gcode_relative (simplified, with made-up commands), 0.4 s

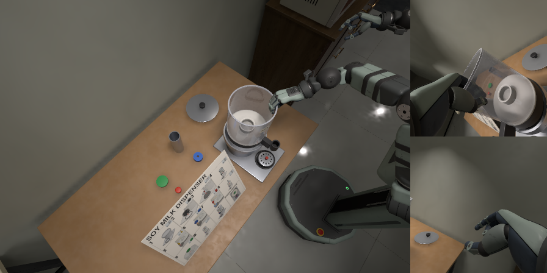R 532 -256 410, 40 62 -68, 87 -1 50, 18, tips 12 18 105, 13 61 106, 5 36 62, -9 34 55. L 561 163 326, 10 32 -94, -66 -69 -30, 0, tips 12 -35 104, 17 -45 104, 3 -45 105, -10 -49 101. Base. Camera 458 649 1030, 29 -29 -91, -75 -66 -3

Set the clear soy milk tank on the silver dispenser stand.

T1 G91 G1 X0.0 Y0.0 Z0.0 A0.0 B0.0 C0.0 S18.1
T2 G91 G1 X-1.1 Y-0.1 Z-2.1 A0.5 B-1.6 C2.5 S0.0
T2 M100 (middle) -0.6 -1.7 0.9
